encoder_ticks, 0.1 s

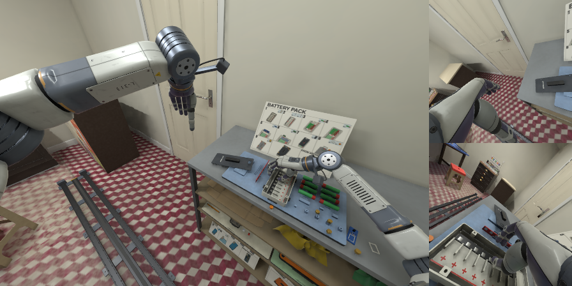R joints 1 57 8 99 92 -61 -44, 512 -398 49, 21 18 -96, 71 64 27, 31, tips 15 24 124, 24 70 125, 6 70 125, -10 40 66, -21 40 59. L joints 112 11 -83 82 -106 91 -110, 589 -40 341, 0 0 -100, -100 0 0, 96, tips 15 12 123, 21 -106 124, 4 -106 125, -13 -107 122, -28 -104 102. Torso joints 681. Base. Camera 135 -20 559, 79 -18 -58, -23 -97 0
2057,2698,2140,3175,3100,1350,1546,31,15,24,124,24,70,125,6,70,125,-10,40,66,-21,40,59,3317,2171,1099,2978,847,3087,795,96,15,12,123,21,-106,124,4,-106,125,-13,-107,122,-28,-104,102,681,0,0,2048

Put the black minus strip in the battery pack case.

2078,2715,2111,3183,3072,1344,1585,31,15,24,124,24,70,125,6,70,125,-10,40,66,-20,40,59,3317,2171,1099,2979,847,3087,796,96,15,12,123,21,-106,124,4,-106,125,-13,-107,122,-28,-104,102,681,0,0,2048
